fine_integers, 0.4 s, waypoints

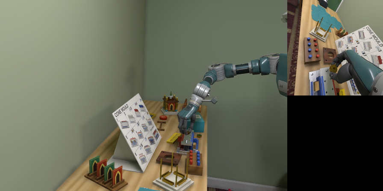R 601 45 127, 0 0 -100, 81 59 0, 22, tips 15 27 124, 24 63 126, 6 64 125, -10 43 56, -22 42 51. Base. Camera 877 1297 617, -4 -97 -24, -100 3 3
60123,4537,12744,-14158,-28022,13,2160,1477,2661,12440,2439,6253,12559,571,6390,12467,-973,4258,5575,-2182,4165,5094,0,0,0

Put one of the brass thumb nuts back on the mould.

59904,4941,10418,-14183,-28003,1,679,1609,3955,12135,2308,5529,12355,554,5823,12266,-980,4239,5581,-2148,4166,5096,19,-9,1
